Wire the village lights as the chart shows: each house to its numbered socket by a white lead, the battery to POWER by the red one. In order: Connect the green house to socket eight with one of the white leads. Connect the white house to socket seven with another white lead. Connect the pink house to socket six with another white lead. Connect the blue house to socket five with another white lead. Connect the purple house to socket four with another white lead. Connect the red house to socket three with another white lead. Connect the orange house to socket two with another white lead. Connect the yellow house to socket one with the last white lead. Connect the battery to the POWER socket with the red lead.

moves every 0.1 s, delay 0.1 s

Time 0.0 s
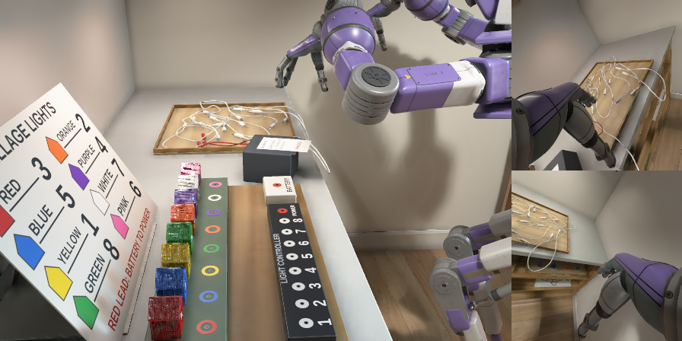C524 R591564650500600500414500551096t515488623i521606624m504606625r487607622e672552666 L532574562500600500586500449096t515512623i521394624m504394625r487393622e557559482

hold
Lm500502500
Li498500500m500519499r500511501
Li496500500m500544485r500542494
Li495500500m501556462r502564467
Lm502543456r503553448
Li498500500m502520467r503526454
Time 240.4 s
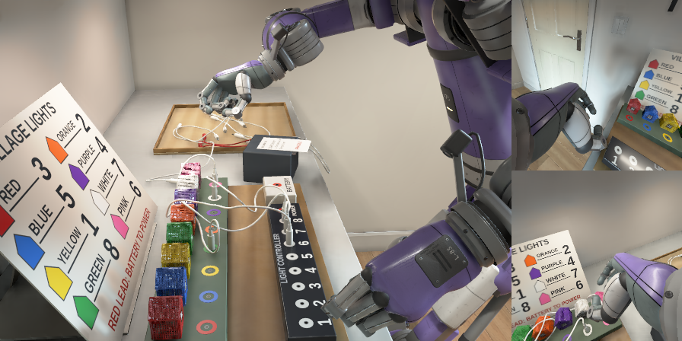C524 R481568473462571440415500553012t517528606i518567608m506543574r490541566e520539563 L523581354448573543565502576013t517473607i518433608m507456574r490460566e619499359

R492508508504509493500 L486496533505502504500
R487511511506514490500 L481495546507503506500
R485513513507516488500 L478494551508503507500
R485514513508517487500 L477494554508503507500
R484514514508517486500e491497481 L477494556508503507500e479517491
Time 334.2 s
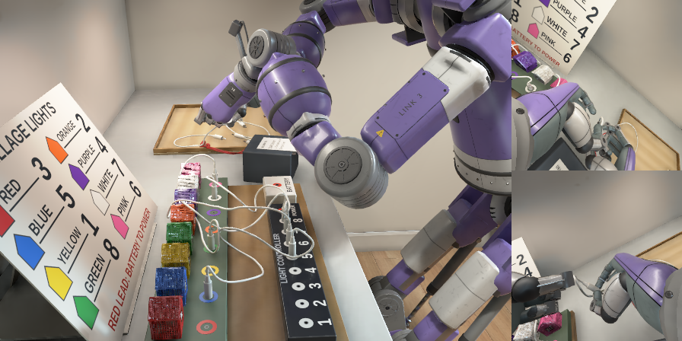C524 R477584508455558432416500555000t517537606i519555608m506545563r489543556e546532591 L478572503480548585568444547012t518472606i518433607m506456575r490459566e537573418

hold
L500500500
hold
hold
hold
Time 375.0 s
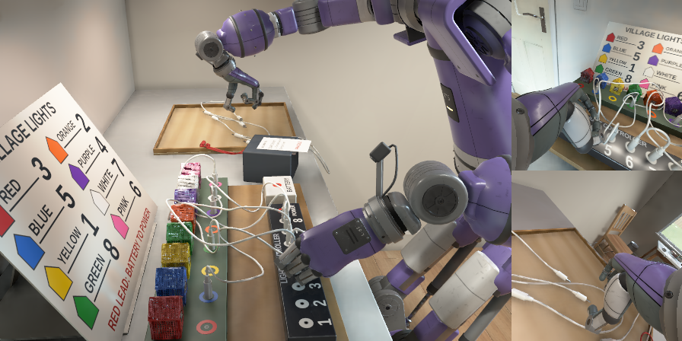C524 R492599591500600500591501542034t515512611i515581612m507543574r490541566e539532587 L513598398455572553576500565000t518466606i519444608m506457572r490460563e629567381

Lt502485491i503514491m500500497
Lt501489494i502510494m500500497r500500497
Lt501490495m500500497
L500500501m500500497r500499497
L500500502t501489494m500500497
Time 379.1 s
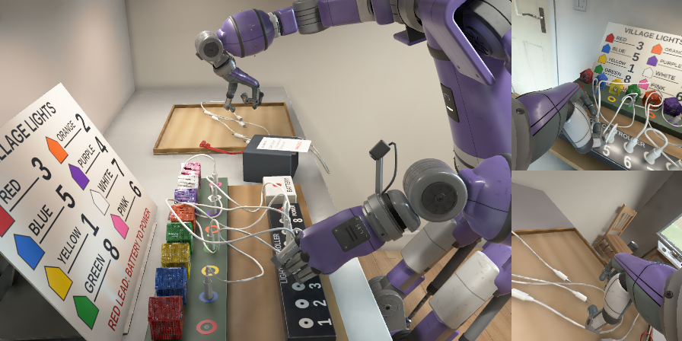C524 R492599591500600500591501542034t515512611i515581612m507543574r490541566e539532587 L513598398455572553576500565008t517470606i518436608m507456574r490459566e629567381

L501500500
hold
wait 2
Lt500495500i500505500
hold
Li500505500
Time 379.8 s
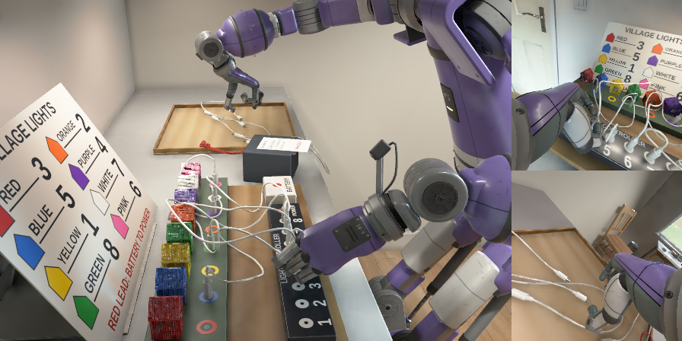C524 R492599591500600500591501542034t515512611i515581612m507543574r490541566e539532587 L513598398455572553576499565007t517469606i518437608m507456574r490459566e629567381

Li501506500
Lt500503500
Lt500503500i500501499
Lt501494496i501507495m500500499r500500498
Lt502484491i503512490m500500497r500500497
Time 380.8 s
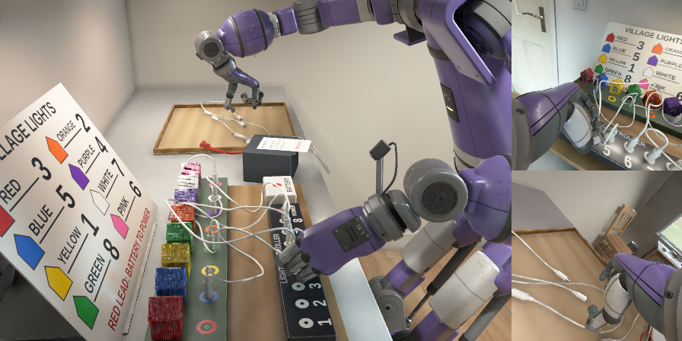C524 R492599591500600500591501542034t515512611i515581612m507543574r490541566e539532587 L513598398455572553576500565000t518465606i519444608m507456570r490459562e629567381

Lm500500497
hold
L500500500m500500497r500499497
L500499499
L501499499
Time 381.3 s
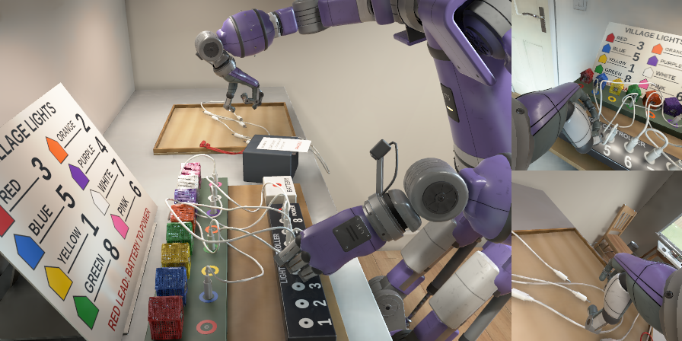C524 R492599591500600500591501542034t515512611i515581612m507543574r490541566e539532587 L514598398455572553576499565000t518465606i519444608m507456565r490459558e629566381

Lm500499498r500499499
L500500500
L500503500
L501505499
L501507499
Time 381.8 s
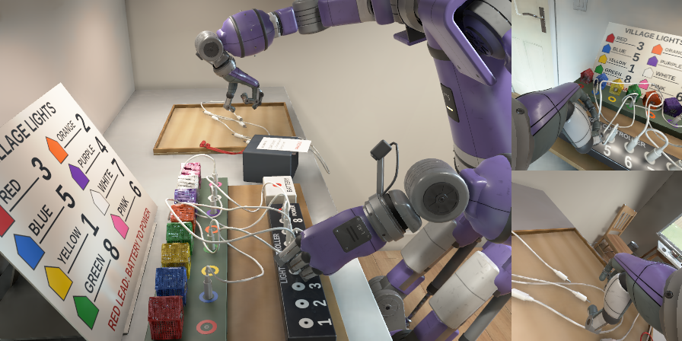C524 R492599591500600500591501542034t515512611i515581612m507543574r490541566e539532587 L514598398455572553576500565001t518465606i519444608m507455563r490458556e629566381

L501508500
L501508500
L501508500
hold
L501508500
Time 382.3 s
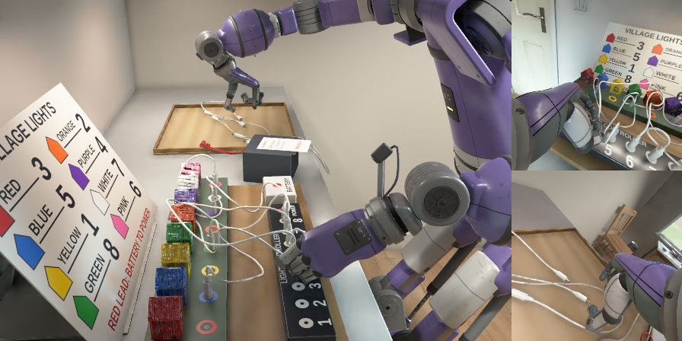C524 R492599591500600500591501542034t515512611i515581612m507543574r490541566e539532587 L514598397454571553576500565001t519465606i519444608m507455563r490458556e629566381

hold
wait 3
L501508500
hold
hold
hold
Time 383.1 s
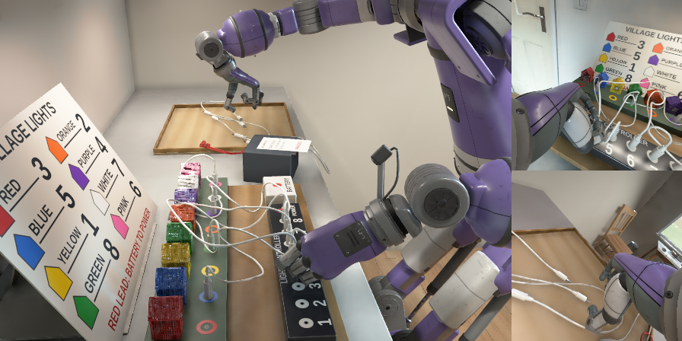C524 R492599591500600500591501542034t515512611i515581612m507543574r490541566e539532587 L514599397455572553576500565001t519465606i519444608m507455563r490458556e629567382

L501505500
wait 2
Rt501505496i501495496 L500502500t500489494i502511493
Rt502511496i502489496 L500500500500500500500t499500500i500501500
Rt502511496i502489497 Lt500501500i500499500
R500502500t501510498i501494499 L500499499t500502500i500498500
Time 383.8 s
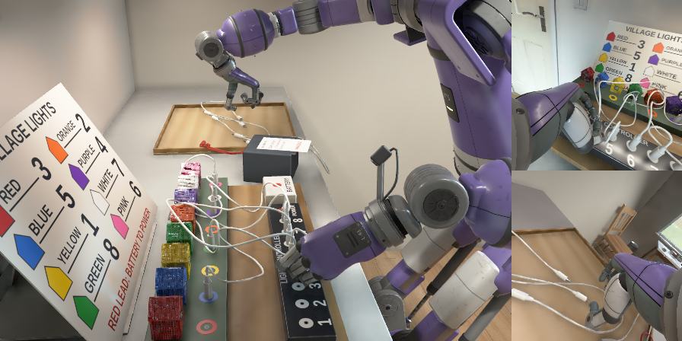C524 R492599591500600500591501542021t517521607i517572608m507543574r490541566e539532587 L514599397454572553576500565002t519466607i519444608m507455563r490458556e630567382

R500514501t500501500i501495500 L503495496t501503500i500497500e503492494
R499527502t500499500 L507488492t501503501i500497500
R500533502t500498500i500497500 L511476487t500508501i499491500m500501504r500501504
R500529502501499500500t500503500 L513465484t499505500m500501506r500502506
R501521501t500503500 L513463485t498502499r500502506
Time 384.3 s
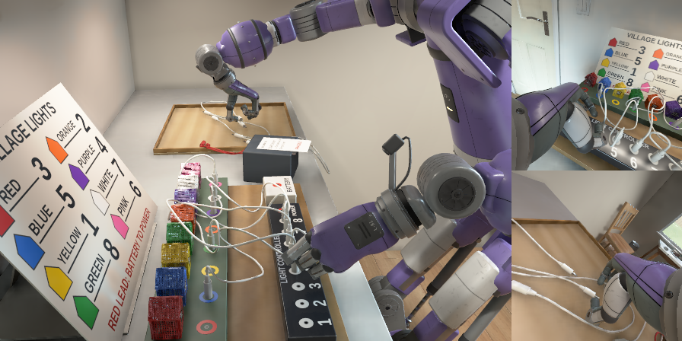C524 R492610592500600500591500542017t517523606i517567608m507543574r490541566e538536585 L517592393454572553576500565011t519472608i518437608m507456565r490458558e632561379

R500511500t500504499i501496499r500500499 L510468489m500500506r500501505
R500505500t500501500i500499500r499500500 L505480494m500500506r500500504
Rt500502499i500497499 Lr500500503
Rt500500501i499502501r500500501
Ri499503501 Lr500500501
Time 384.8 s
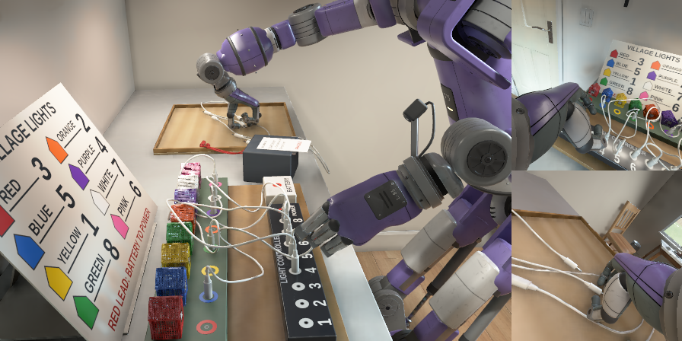C524 R492614592500600501590500543011t517528606i518564607m507543574r490540566e537539583 L520581389455572553576500565013t517473606i518434608m507456574r490460565e636552375

L500500500
Ri499503501
Rt501499500
Ri500503501
Rt501500500i500502501
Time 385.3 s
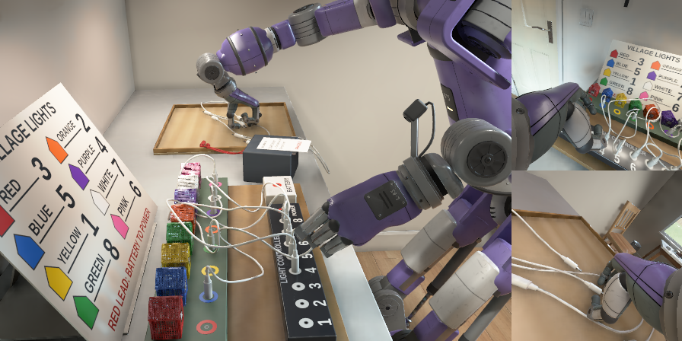C524 R492614592500600500590500543012t518527606i517566607m507543574r490541566e537539583 L520581389455572553576500565013t517473606i518434608m507456574r490460566e636552375

Rt500505500i500496501
hold
hold
Ri501495500
Rt500501500
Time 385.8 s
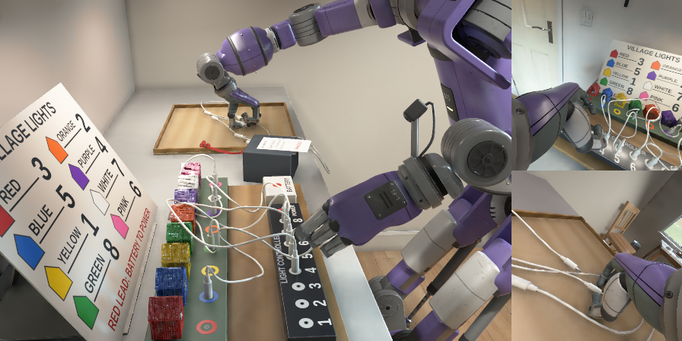C524 R492614592500600501590500543005t518532606i518562607m507543574r490541566e537539583 L520581389455572553576500565013t517473606i518434608m507456574r490460566e636552375

R499501500t500501500i501496500
Rt500502500i500496501
Rt500503500i500496501
Rt500503500i500496501
Rt500503498i500497498r500500499
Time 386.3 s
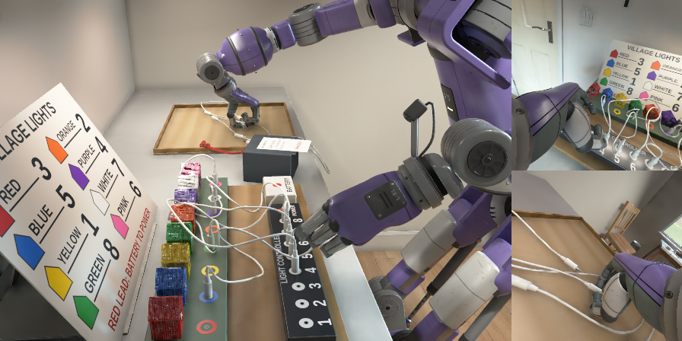C524 R492614592500600501590500543001t517534607i518557608m507543574r490541566e537539583 L520581389455572553576500565013t517473606i518434608m507456574r490460566e636552375

Rt501511494i502490494m500500498r500500497
Rt503518488i504484488m500500497
Rt503519488i504483488m500500497r500500497
Rt503519489i504482488m500500497r500500497
Rt502518490m500500497r500500497
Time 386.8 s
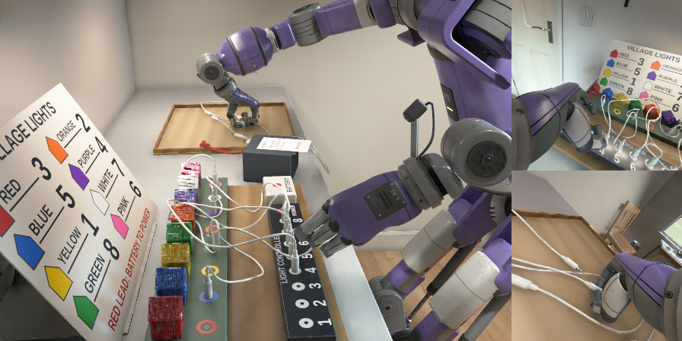C524 R492614592500600501590500543000t518537604i519556607m507543570r490541563e537539583 L520581389455572553576500565013t517473606i518434608m507456574r490460566e636552375

Rm500500497r500500497
Ri504481488m500500497r500500497
R500496500 L496491502506498500500
R500489501i504481487m500500497r500501497 L489476505515494499500
R499476499500498500500 L480465513522492498500
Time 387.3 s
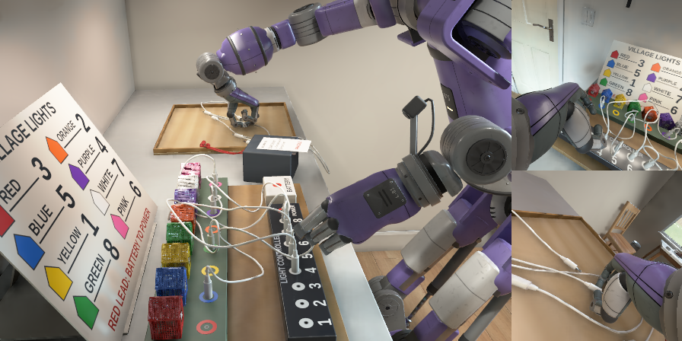C524 R492613592500600500590500543000t518537605i519556608m507543567r490541559e537538583 L519579390454569556575496566013t517473606i518434608m507456574r490460566e636552375

R498465495501494500500e505481510 L474461523527492497500e466503479
R495468488502487502500m500501498r499501499 L471469535526495497500
R491480482503481503500 L471482546522498497500
R489490478503476503500 L470490553518500497500
R488493477503475503500 L470495554516502497500
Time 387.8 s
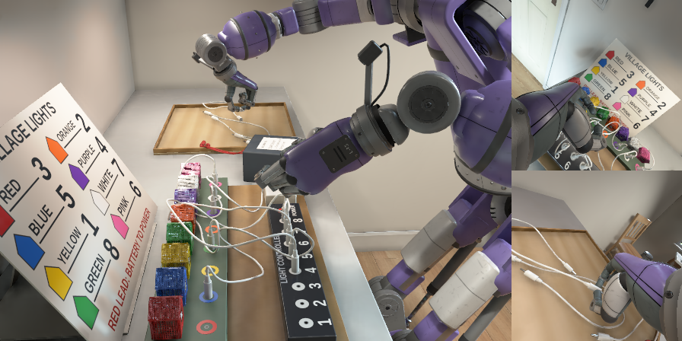C524 R488600585495600504576501565000t518537605i519556608m507544563r489542556e539531587 L504563410451541577567462563013t517473606i518434608m507456574r490460566e613554363

R489493477503476504500 L470497553515503498500
R490494478503478504500 L470500550514505498500e445510499
R490494478503478505500 L470502548513506498500e447526513
R488493477503477507500 L468503552513508497500e445537526
R488493476503477508500 L468504554511509497500e446537533
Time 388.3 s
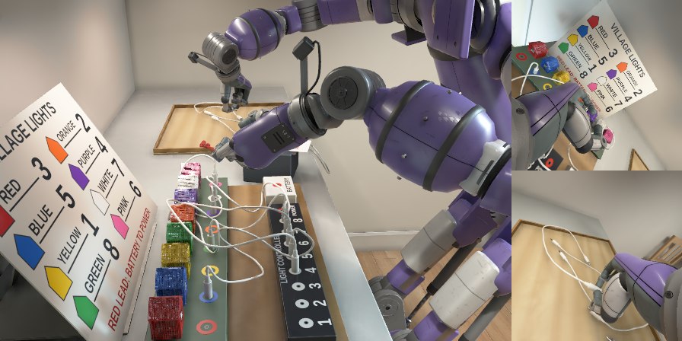C524 R483596575486599506547502588000t518537605i519556608m507544563r489542556e538530587 L490562434458525588569446548013t517473606i518434608m507456574r490460566e589558362

R488493475503477509500 L468504557509511497500e446531538
R489493474503477510500 L470506560507512497500e448524540
R488492475502478512500 L473506560505513497500
R488492474500477513500 L474506562503514497500
R488493475499479513500 L476505560501513498500
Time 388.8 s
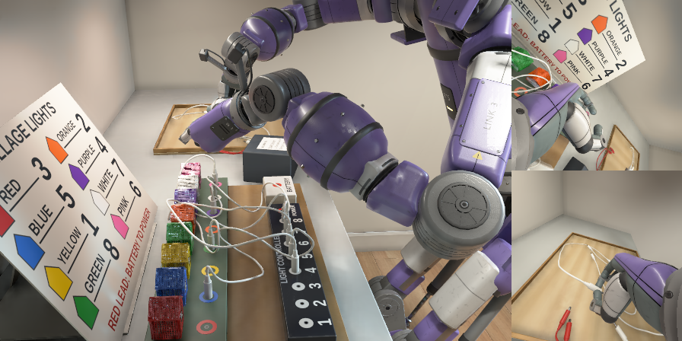C524 R476592562467594501507501600000t518537605i519556608m507544563r489542556e539529587 L476564464479514597573437525013t517473606i518434608m507456574r490460566e562572381

R488493475499479514500 L477505562498514499500
R487493475498480516500e508498506 L479506563494514499500
R487493475496481517500 L480504563491513500500
R487492474494481517500 L480502564487513501500
R487493474493482517500 L480500565483512502500
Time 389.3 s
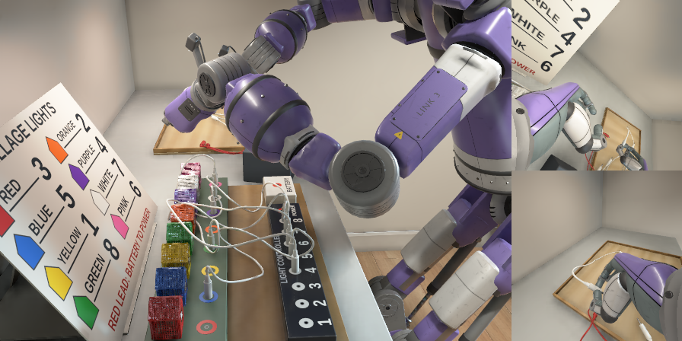C524 R468588548446582482471502596000t517537605i519556608m507544563r489542556e543529590 L465567495502522597576436513013t517473606i518434608m507456574r490460566e539570404

R486493475492483518500 L481499565480510504500
R487494477492485518500t503517490i504481485m500501499r500501499 L486503561482507504500e470465557
R489494479492486516500 L495511556488504503500e484477549
R491496485494490512500 L501515542e494489533
R495498493497495506500 L503510522e499496515
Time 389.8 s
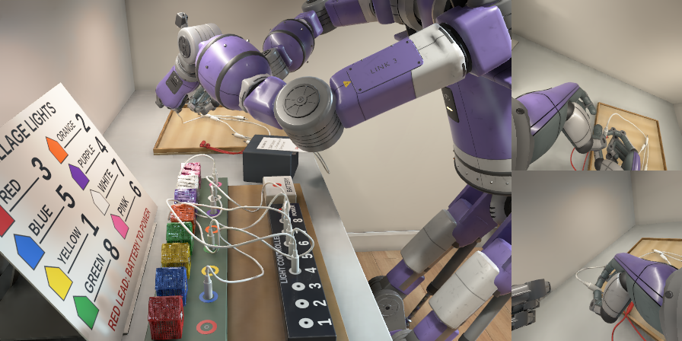C524 R461584534434560456445501584000t518537605i519556608m507545562r489543555e547532592 L459570525514547587580443518013t517473606i518434608m507456574r490460566e522554431

hold
hold
hold
hold
hold
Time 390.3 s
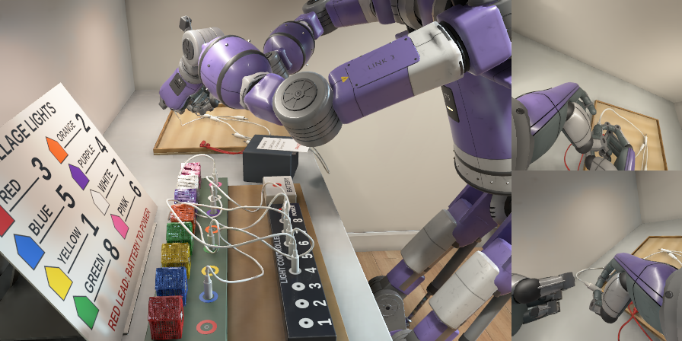C524 R461583533433558453443500582000t518537605i519556608m507545562r489543555e547533592 L459572528513548587581444518013t517473606i518434608m507456574r490460566e522553435

hold
L502513509502499499500e500500503
L503524518503499498500e500500506
R500500500 L502523517502499499500e500499507
L501514510e500498505
L501505505e500498502
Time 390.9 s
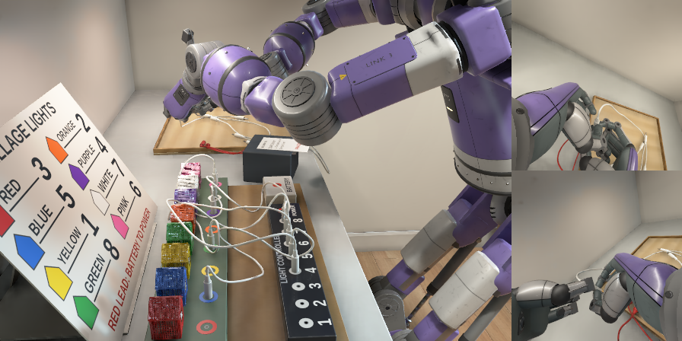C524 R461583533433558453443501582000t518537605i519556608m507545562r489543555e547533592 L460579534513545589580442518013t517473606i518434608m507456574r490460566e522553438

hold
L500500500
hold
Lt500497500i500503500
Lt500495500i500505500
Li500505500
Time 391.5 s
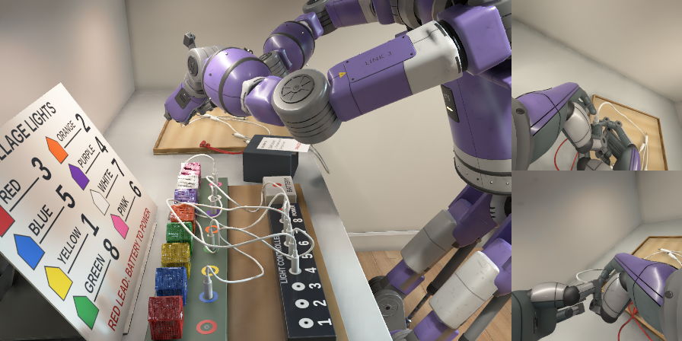C524 R461583533433558453443500582000t518537605i519556608m507545562r489543555e547533592 L460580534513545588580442518012t517472606i518434608m507456574r490460566e522553438

Li500505500
Rt503517491i505481484 Li501505500
Lt500499500i501505500
Lt500498500i501506500
Lt500497500i500505500
